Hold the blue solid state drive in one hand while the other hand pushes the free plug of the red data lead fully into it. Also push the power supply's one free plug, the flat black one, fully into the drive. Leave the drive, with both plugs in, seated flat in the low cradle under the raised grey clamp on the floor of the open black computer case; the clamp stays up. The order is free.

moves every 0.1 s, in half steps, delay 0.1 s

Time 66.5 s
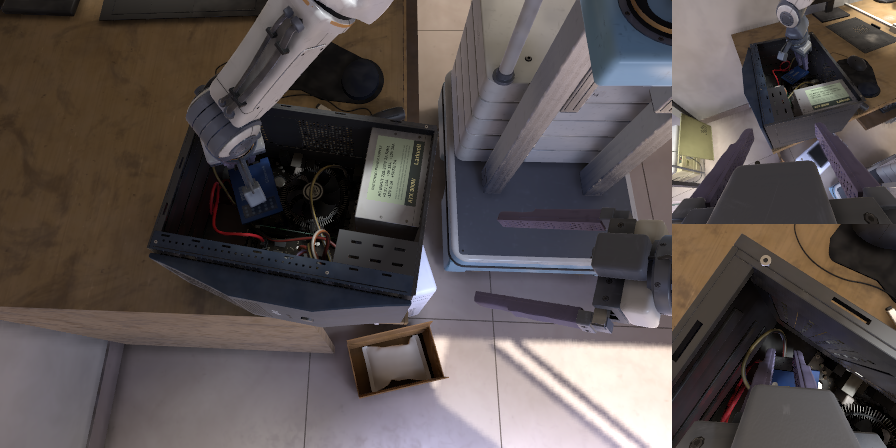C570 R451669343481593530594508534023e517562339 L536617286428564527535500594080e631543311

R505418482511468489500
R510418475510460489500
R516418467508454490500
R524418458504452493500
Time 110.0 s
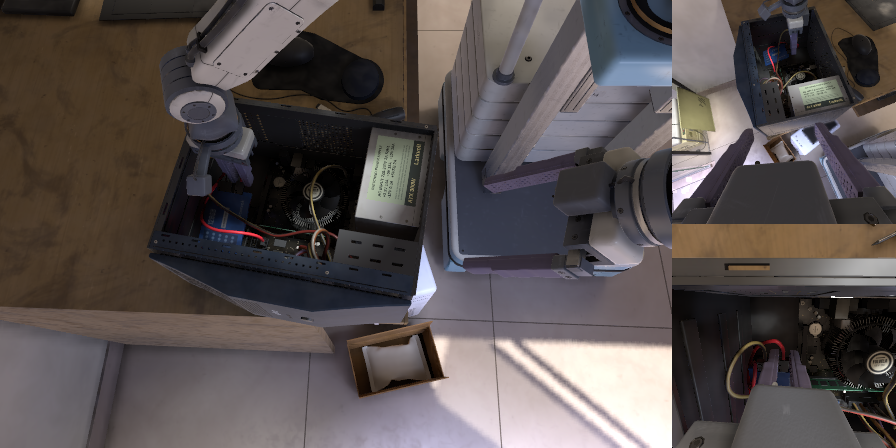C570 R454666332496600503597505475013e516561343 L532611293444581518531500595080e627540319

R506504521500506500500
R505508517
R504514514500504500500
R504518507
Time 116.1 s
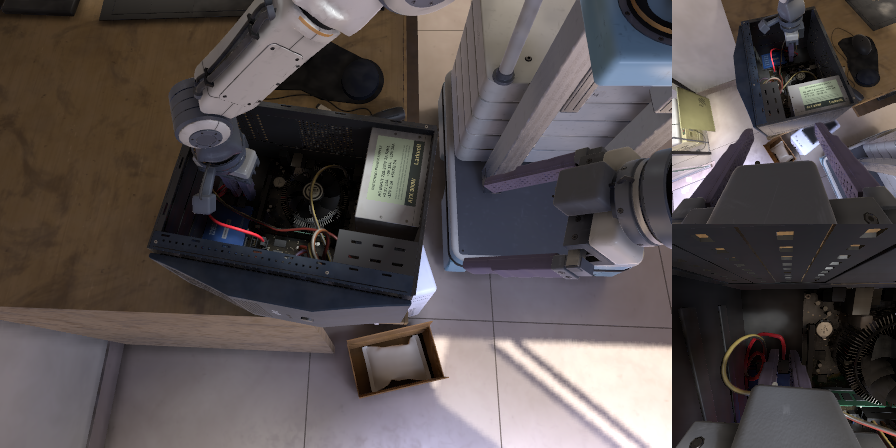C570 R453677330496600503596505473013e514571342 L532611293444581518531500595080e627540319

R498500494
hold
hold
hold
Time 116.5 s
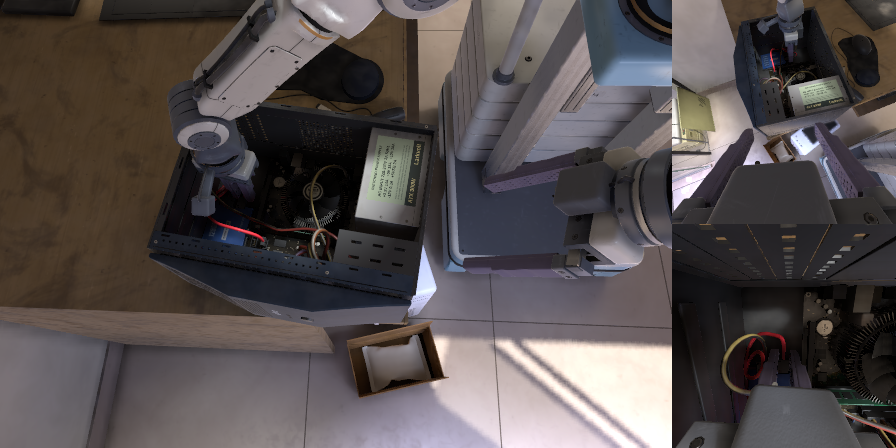C570 R453677329497600503596504473013e514572342 L532611293444581518531500595080e627540319

hold
R499500498498498501500
R499502498
hold
R498504499
R498504501500498500500
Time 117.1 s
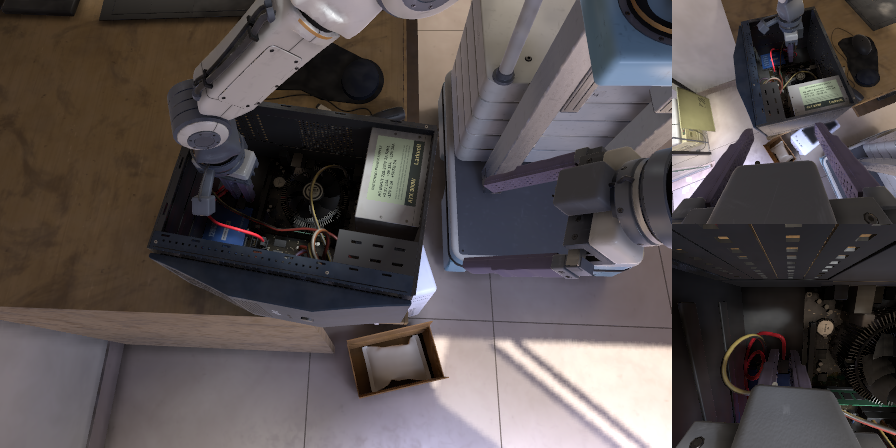C570 R453677329496600503596504474013e514572342 L532611293444581518531500595080e627540319

R498506501
R500506500
hold
R499504498
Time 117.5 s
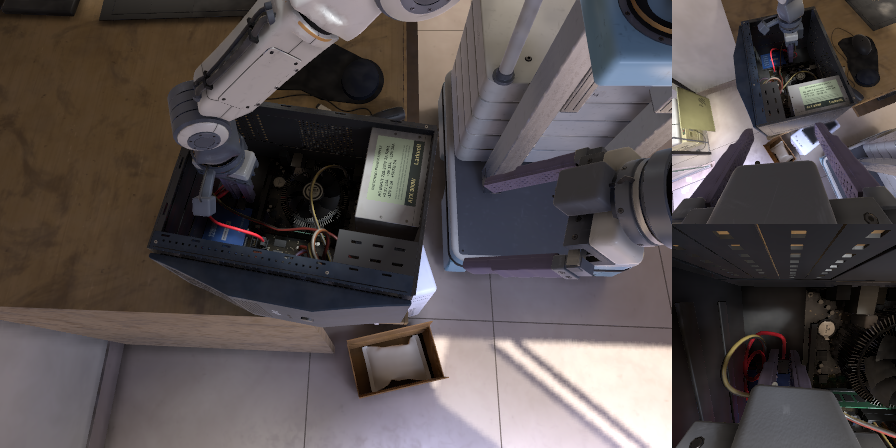C570 R453678330497600502597504475013e514573342 L532611293444581518531500595080e627540319

R499504498
R499504498
hold
R500502500
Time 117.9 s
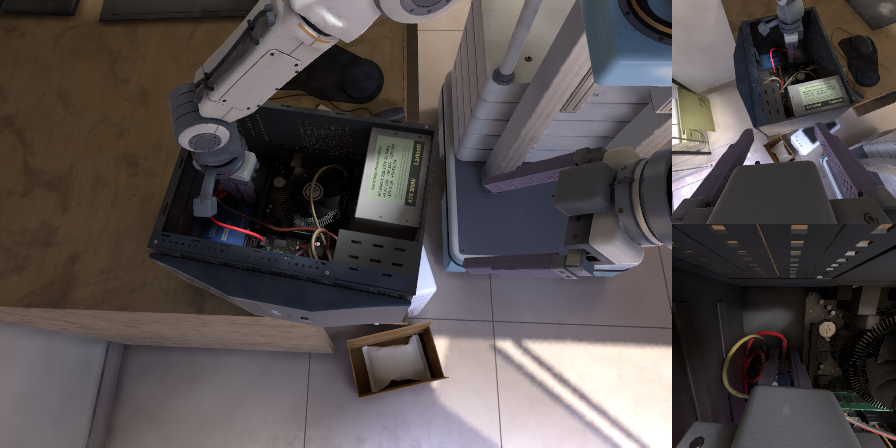C570 R453678330497600503597504475013e514573342 L532611293444581518531500595080e627540319

hold
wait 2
R500502500500500500510
R500502500500500500504
hold
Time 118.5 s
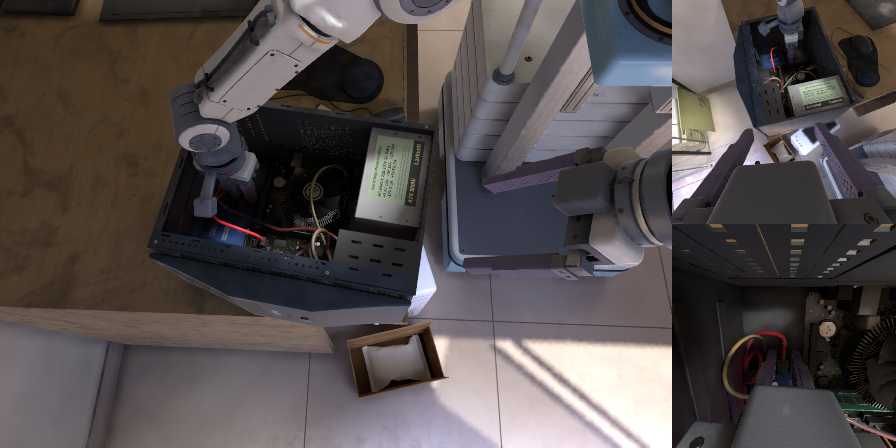C570 R453678329497600503597504475023e514574342 L532611293444581518531500595080e627540319

hold
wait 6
R501498502
R499496504
R502492506
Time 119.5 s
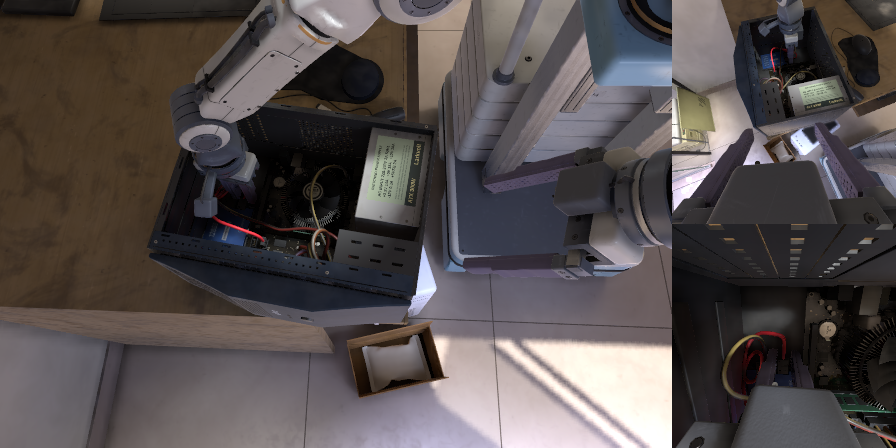C570 R453679330497600503597504475017e514574342 L532611293444581518531500595080e627540319

R502488506
R503480505
R505470503
R504454501
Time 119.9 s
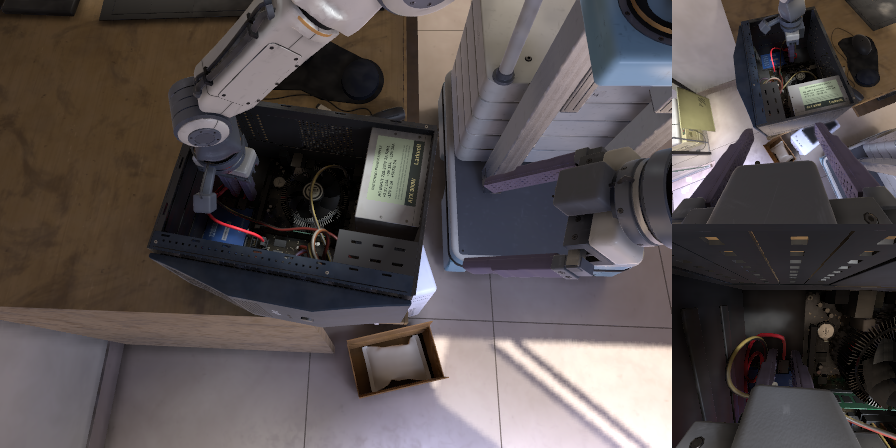C570 R453676330496600502597504475017e514572342 L532611293444581518531500595080e627540319

R506438498
R506420498501500502500
R508406498502500506500
R512394497503500512500
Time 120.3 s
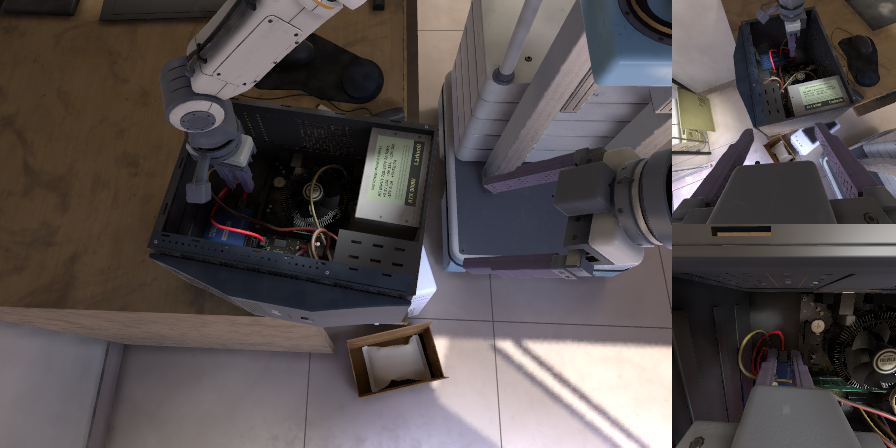C570 R453667330496600503597505475017e516564342 L532611293444581518531500595080e627540319

R515388496503500518500
R523386492504500524500
R528386490506500529500
R534392487507500533500
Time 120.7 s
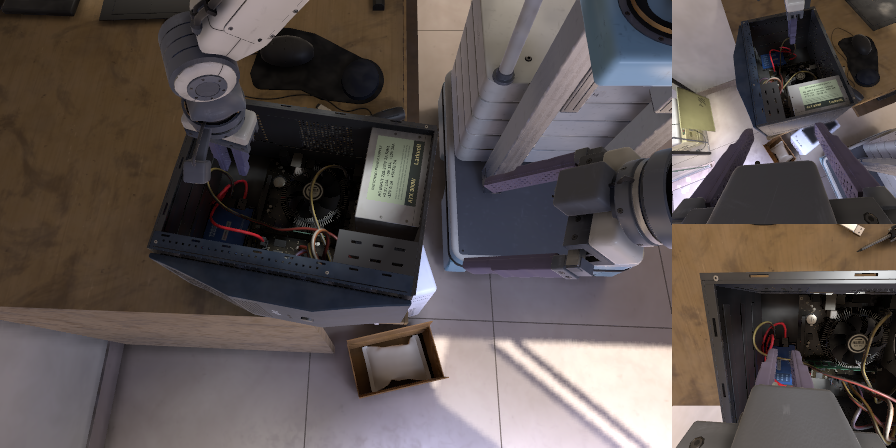C570 R456649330485599504596515475017e522547342 L532611293444581518531500595080e627540319

R538402488505500536500
R536416488505500536500
R534430489505500534500
R530448488505500526500
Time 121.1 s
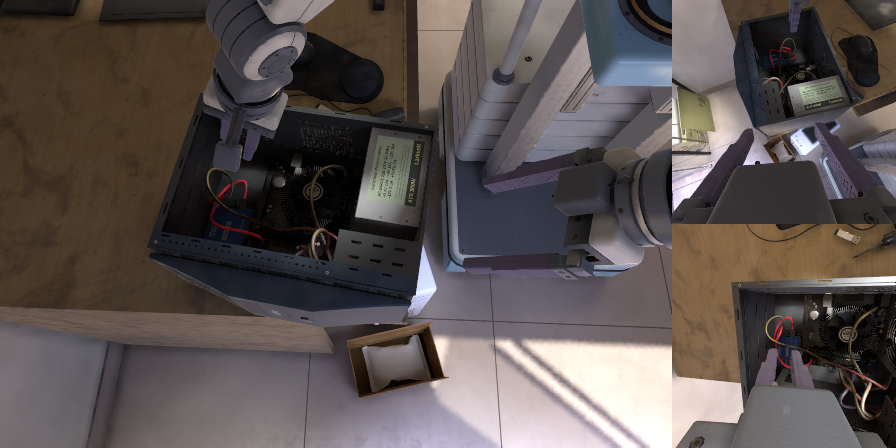C570 R461635328469595507591532475017e535529341 L532611293444581518531500595080e627540319

R522464490503500518500
R514480492501500510500
R507490496502500506500
hold
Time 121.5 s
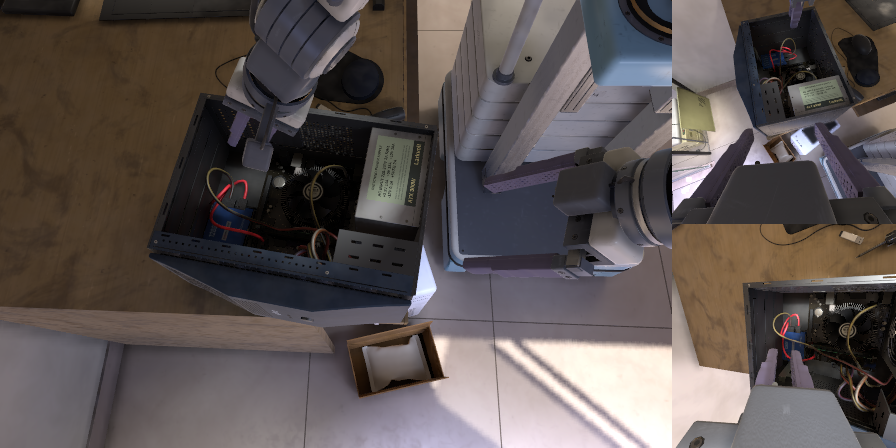C570 R465628326457590509587543476017e542522340 L532611293444581518531500595080e627540319

hold
hold
hold
hold
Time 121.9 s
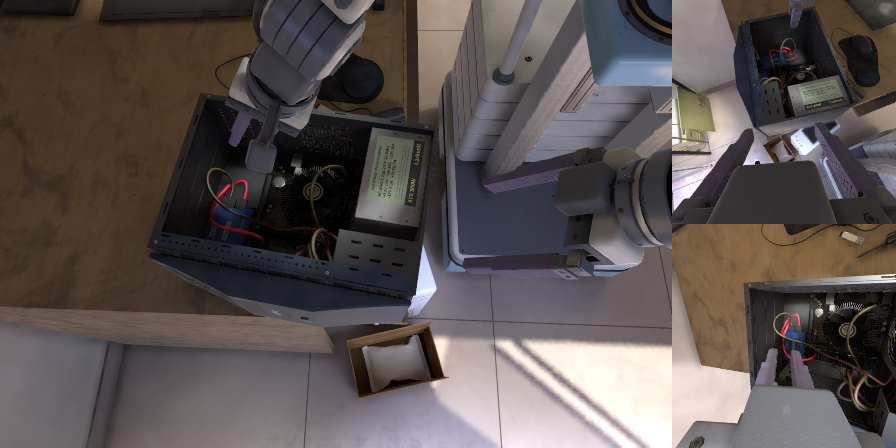C570 R465628326456589510586545477017e543521340 L532611293444581518531500595080e627540319

hold
hold
hold
hold
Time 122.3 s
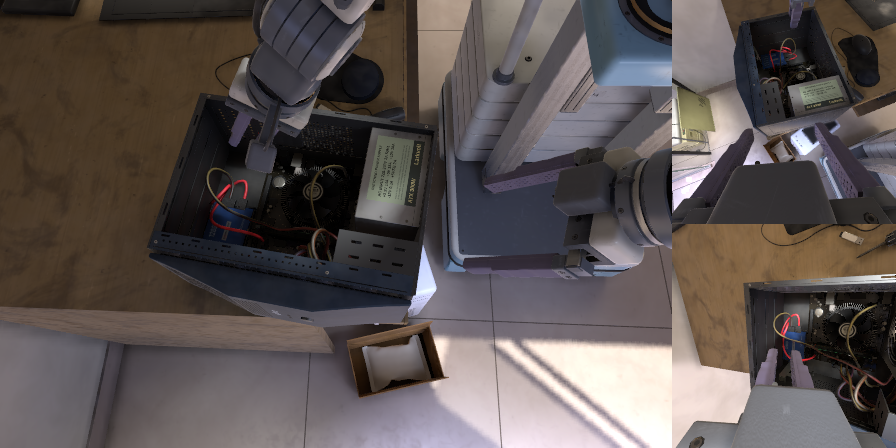C570 R465628326456589510586545477017e543521340 L532611293444581518531500595080e627540319

hold
hold
hold
hold
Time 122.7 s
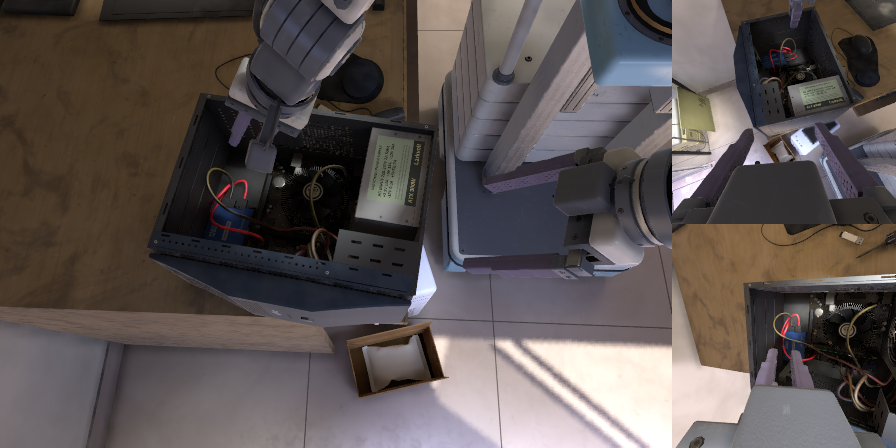C570 R465628326456589510586545477017e543521340 L532611293444581518531500595080e627540319

done
